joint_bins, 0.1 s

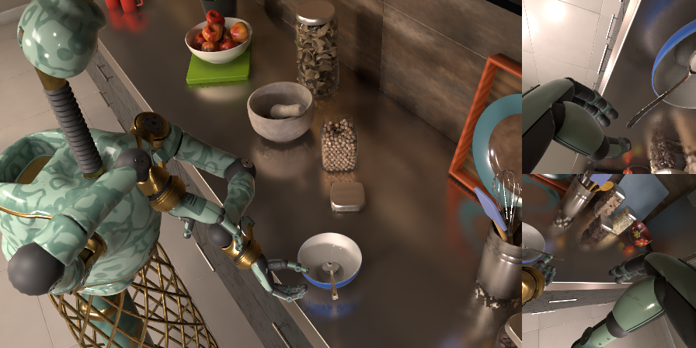R joints 154 36 76 120 110 81 -100, 326 -87 357, 0 0 -100, 100 0 0, 81, tips 13 -10 103, 18 89 104, 3 90 105. L joints 57 13 101 108 11 89 111, 456 4 137, 97 20 -15, 4 48 88, 26, tips 12 -20 105, 17 -59 106, 3 -58 105. Torso joints 826. Camera 651 -636 1092, -26 67 -69, 96 26 -11

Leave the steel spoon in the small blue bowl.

128 128 128 128 128 128 128 255 128 128 128 128 128 128 128 128 128 129 128 129 129 129 129 128 83 128 128 128 128 128 128 128 128 128 128
